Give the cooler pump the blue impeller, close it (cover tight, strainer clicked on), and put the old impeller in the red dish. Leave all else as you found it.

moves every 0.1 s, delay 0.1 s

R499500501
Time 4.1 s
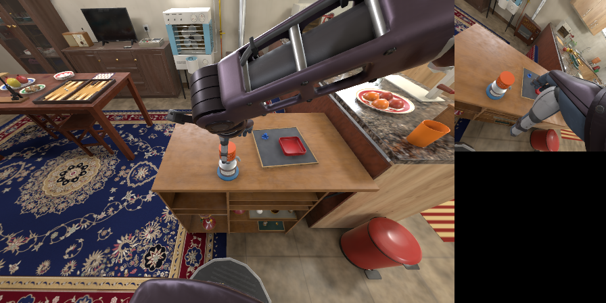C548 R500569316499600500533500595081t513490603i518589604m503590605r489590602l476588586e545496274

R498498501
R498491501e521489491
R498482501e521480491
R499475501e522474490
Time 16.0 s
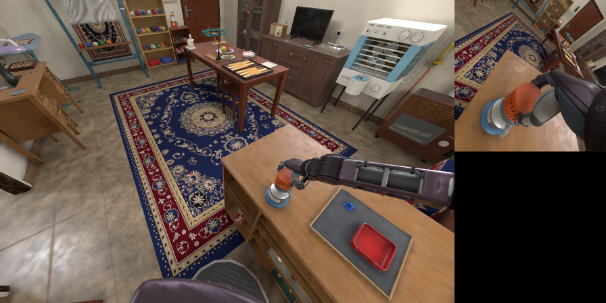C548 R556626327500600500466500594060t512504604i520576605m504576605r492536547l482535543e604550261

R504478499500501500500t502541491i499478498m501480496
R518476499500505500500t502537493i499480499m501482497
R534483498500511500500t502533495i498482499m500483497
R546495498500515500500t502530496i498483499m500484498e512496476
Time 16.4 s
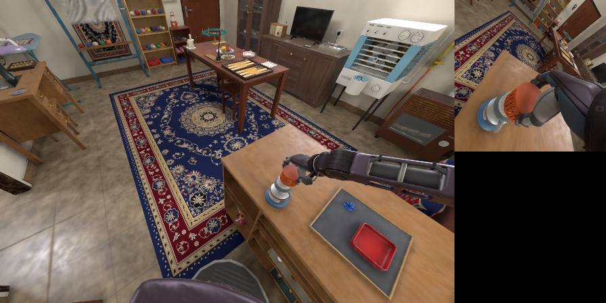C548 R563618326499600500473500596060t512503604i521576605m505577605r491536547l482535543e607545256

R550507499500516500500t502529497i498484500m500485498e511507478
R545522499500516499500t502528497i498485500m500486498e509520483
R538534499500517499500t502527497m500487498e506528490
R530544499500517499500i498486499
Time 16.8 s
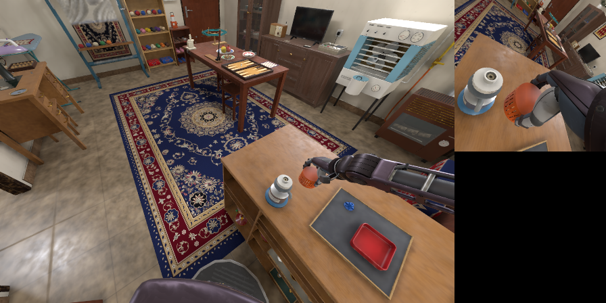C548 R584627326500600500499500600061t512503604i520576605m505576605r491536547l482535543e610551249

R524548499500517500500t503526498
R518550499500516500500i499487500
R515548500500515499500
R510544500501510499500
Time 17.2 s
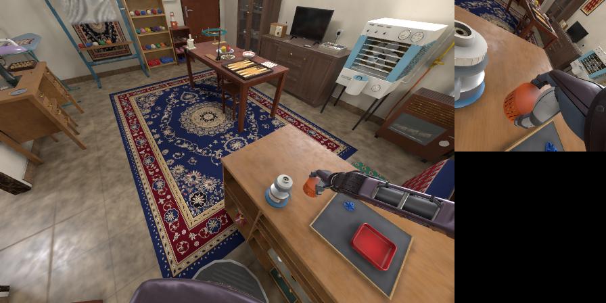C548 R591645326500600499519501598061t513503604i520576605m505576605r491536547l482535543e609565251

R505538500t501525498m500488499
R501530499501501500500e492518507
R499521499e493513507
R499511500
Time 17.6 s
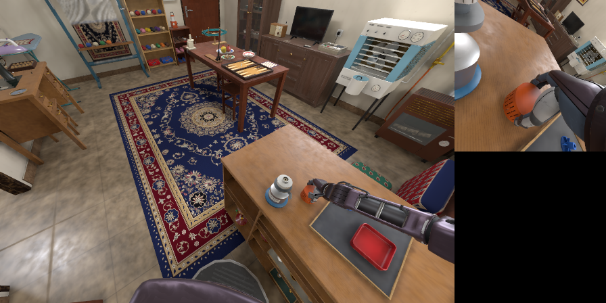C548 R592659326500600500522500597061t513503604i520576605m505576605r491536547l482535543e606573253

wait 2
R499499499
hold
Rt501513500i499494500m500494499
Rt501500500i500499500m500499500
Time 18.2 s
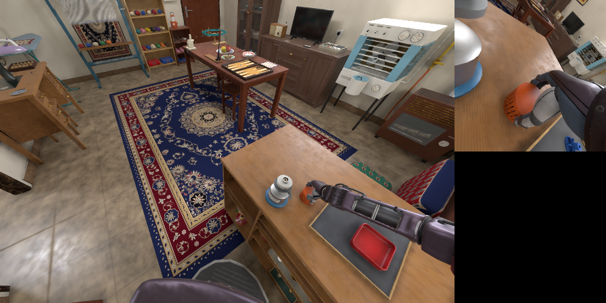C548 R592660326500600500522500597061t513502604i520576605m505576605r491536547l482535543e605574253

Rt500498500i500502500m500502500
Rt500496500i500504500m500504500
Rt500491500i500510500m500511500r500500501l500500501
Rm500509500r500500503l500500503
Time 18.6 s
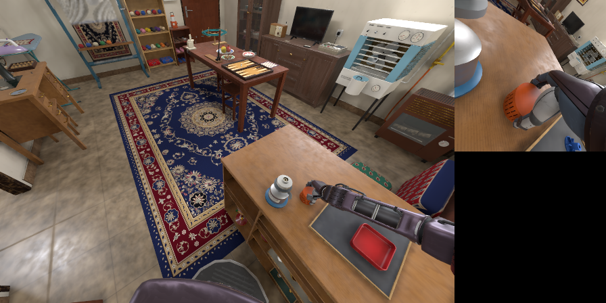C548 R592660326500600500522500597072t513497605i521582606m505581605r491536547l481535543e605574253

Ri500504500m500505500r500499503l500499503
Rt500499500i499500500r500498506l501498504
R499499500l500499503
Rt500501500r500500503
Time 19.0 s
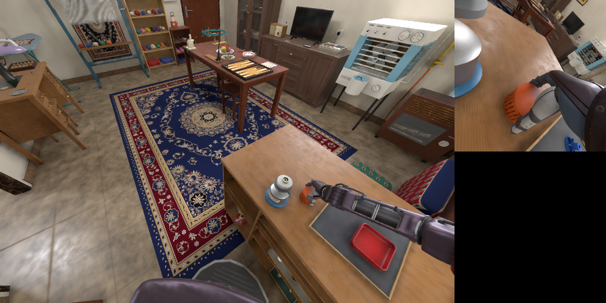C548 R592660326500600500522500597081t513492604i520585606m505586605r491534553l482533547e606574253

R499492500r500500502l500500501
R499481499l501500501
R497467499500499500500
R493456499500496500500l501500501
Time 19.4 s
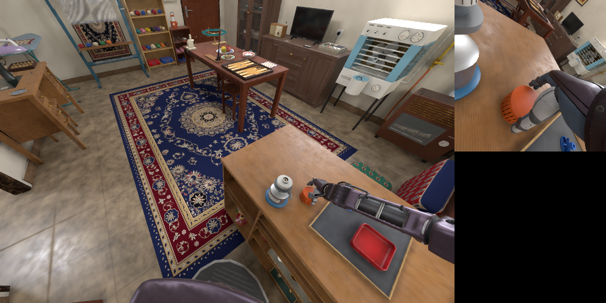C548 R592653326500600500522500598080t513493604i520585606m505586605r491534555l482533549e607570251

R488449500500493500500t499504501i500501500m500499500l500499501
R483447500499492500500t500512502i500498500m500495500l500499500e507465495
R477449500499491500500t500504501i500499500m500499500l500500501e504468498
R471452500500491500500t500511501i500497501m500495500r500500499l501500499e502472500
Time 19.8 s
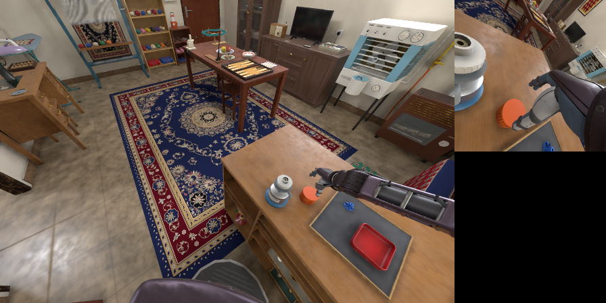C548 R586632326500600500512500599071t513500605i519583606m505583605r491534555l482533549e610557249

R463458501500492500500t500495499i500500499m501500500r500500501l501500501
R456468501500492500500t500495499
R451479501500492500500i501502499m500501500l500500501
R452490501500493500500
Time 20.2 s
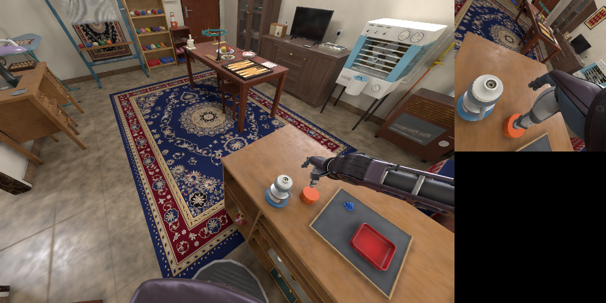C548 R568618326500600501499499600073t513496605i520581607m506583605r491534556l482533550e609550253

R459498501500494500500
R467502501500495500500e490501518
R478501500500497500500
R489500500
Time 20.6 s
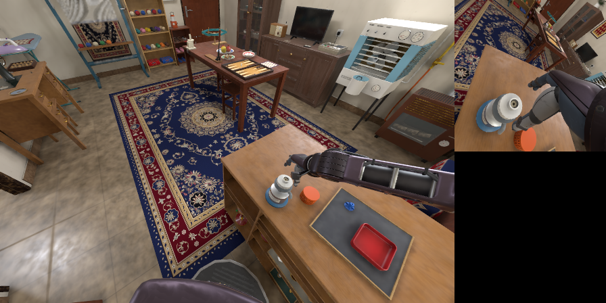C548 R557617327500600500493500600074t513496605i520582607m505583605r491534556l482533550e605549260

hold
hold
R500508499
R500517499
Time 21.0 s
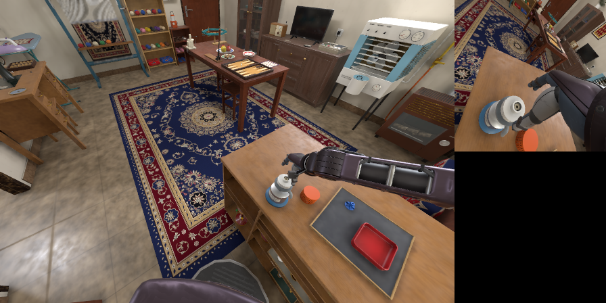C548 R556618327500600500493500600074t513496605i520582607m505583605r491534556l482533550e605550261

R499523499
R499524499t500503500i500501499m500497500
R499522499i500501499
R499518500t500505500i500501499m500495500
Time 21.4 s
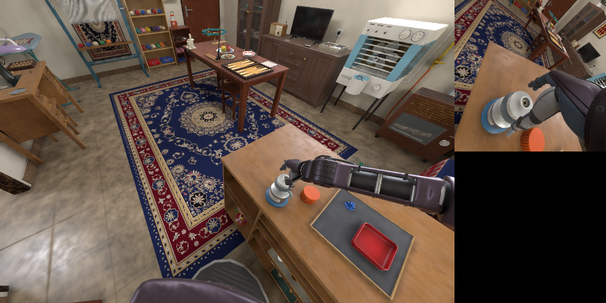C548 R556627326500600500493500600070t513498605i520580607m505581605r491534556l482533550e604556261

R499512500500500500500t500504500i500503498m500495500
Rt500504500i500503498m500495500
R499501499t500504500i500504498m500495500
R499500500500499500500t500504500i500508498m500495500
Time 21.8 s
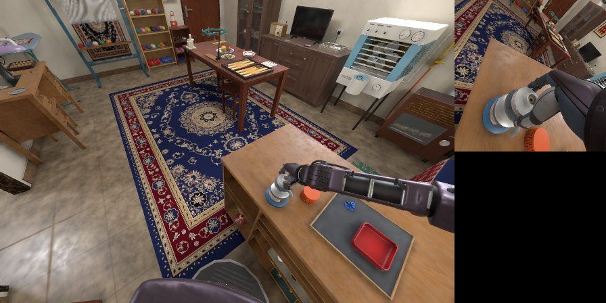C548 R556630326500600500493500600062t513503605i520579607m505575605r491534556l482533550e604558262

Rt500504500m500495500
Rt500504500m501500500
Rt500504500m500501500
R499500499500499500500t499500500m500499500
